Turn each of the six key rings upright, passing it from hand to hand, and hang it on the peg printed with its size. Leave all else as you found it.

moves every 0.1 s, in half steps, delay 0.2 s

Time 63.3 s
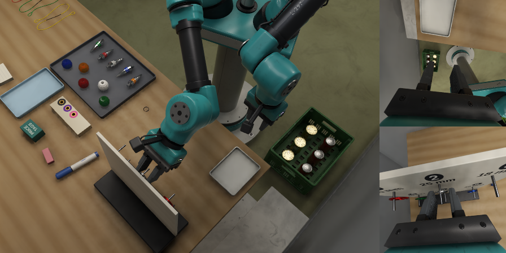C561 R479699326450571450429500571036 L555705369500600500432500573037

R513500512
R525498529
R536498551502498499500
R524496571506492498500 L494500500
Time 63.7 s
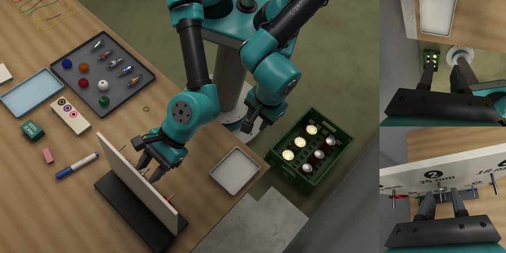C561 R481700328450571450429500571036 L555705369500600500432500573037

R491494584513482494500 L483504499
R460492592519474492500 L465512496
R450492593521472490500 L445518491
R449492591521472490500 L429524487
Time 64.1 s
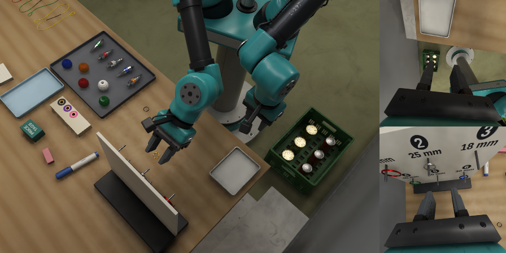C561 R483698344457575450423497563036 L552706369500600500432500573037

R447490592522472492500 L415526486
R447490592522472492500 L408530484
R447490592521472490500 L405530484
R446490594521470490500 L405530484
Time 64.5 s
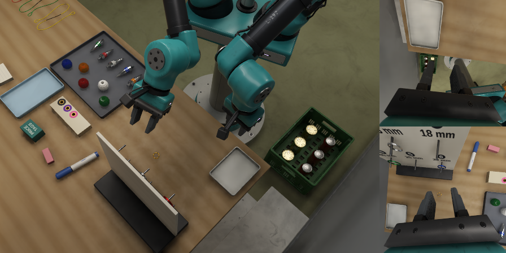C561 R473697364472585455411494545036 L536711367500600500432500573037

R447490595522470492500 L403530485
R450490590520472493500 L406532486
R452492583519476492500 L405532484
R461492568518480493500 L408534484
